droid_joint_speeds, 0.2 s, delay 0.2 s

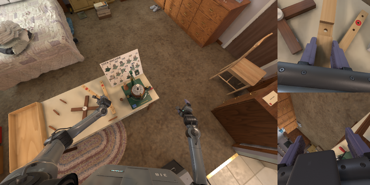R joints -23 11 7 104 -5 -35 120, 437 -369 204, 72 -12 -69, -62 34 -71, 94. L joints 13 34 -54 73 28 -66 -94, 467 410 120, 36 59 -72, 86 -52 0, 33. Torso joints 665. Base. Camera 216 4 1012, 36 2 -93, 7 -100 0

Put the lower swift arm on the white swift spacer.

[0.00, -0.01, -0.01, -0.01, 0.01, 0.01, -0.01, 0.00, -0.23, -0.03, 0.63, -0.11, 0.16, -0.32, 0.07, 1.00, 0.003, 0.000, 0.000, 0.00]
